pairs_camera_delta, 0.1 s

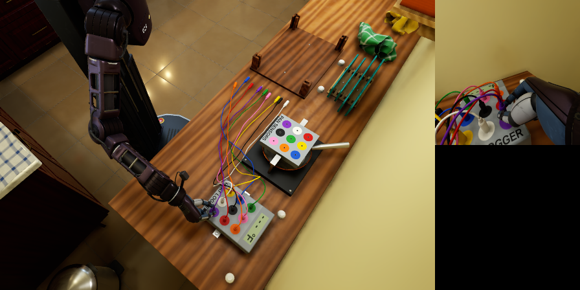R -17 214 835, 76 11 64, 24 87 -44, 3, tips 13 27 104, 13 48 106, 5 37 55, -8 35 50, -18 35 44. Base. Camera 942, -2 -46 -89

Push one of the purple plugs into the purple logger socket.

position x=+0 y=+1 z=+2 rotation rx=+0.2 ry=+0.3 rz=+0.1 grip=-3 thumb thumb_x=+1 thumb_y=+7 thumb_z=-2 index index_x=+1 index_y=-8 index_z=-3 middle middle_x=+0 middle_y=+0 middle_z=+0 ring ring_x=+0 ring_y=+0 ring_z=+0 little little_x=+0 little_y=+0 little_z=+0 | base forward=+0 left=+0 turn_left=+0.0
